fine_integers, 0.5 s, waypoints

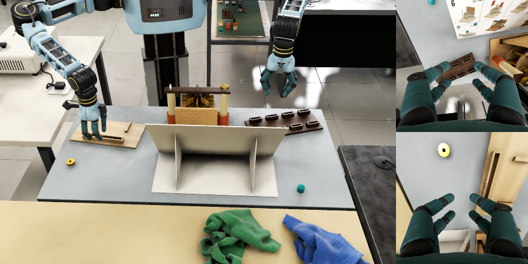R 444 -312 922, -1 1 -100, -95 30 2, 26, tips 19 -21 131, 19 21 131, -19 21 131, -19 -21 131. L 523 301 1062, 0 0 -100, -42 -91 0, 41, tips 19 28 131, 19 -29 131, -19 -29 131, -19 29 131. Base. Camera 1461 -152 1754, -74 15 -65, 20 98 -1
44405,-31240,92208,18559,-25263,-220,2602,1877,-2094,13083,1857,2128,13082,-1857,2115,13095,-1857,-2133,13106,52281,30066,106209,30645,-6816,5,4069,1901,2837,13095,1857,-2853,13092,-1857,-2870,13084,-1857,2880,13081,0,0,0

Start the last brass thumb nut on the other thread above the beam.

45400,-42895,83611,23154,-21179,6,2646,1881,-2091,13086,1857,2158,13089,-1857,2163,13105,-1857,-2144,13100,52306,30017,106211,30640,-6815,5,4166,1899,2859,13098,1857,-2948,13095,-1857,-2908,13077,-1857,2918,13074,3,5,1
